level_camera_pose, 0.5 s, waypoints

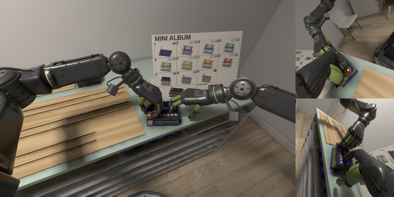R 138 419 329, -25 96 10, -92 -27 27, 67, tips 15 6 124, 24 88 125, 6 88 125, -10 40 66, -21 39 59. L 9 402 316, 0 100 -3, -97 1 25, 14, tips 15 -33 124, 21 -64 125, 4 -61 124, -13 -59 122, -27 -61 109. Base. Head 6 46. Camera 1269, 0 72 70, 100 0 0
R535605332475596510408473527067t500500500i500500500m500500500r500500500l500500500 L502601329500600497403501525014t500500500i500500500m500500500r500500500l500500500 B500500500 E500500

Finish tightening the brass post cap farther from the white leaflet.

R535610331480598506406479528052m499485500 L503601329499600498446501584000t503472489i499519494m500507497r500501500l500502500
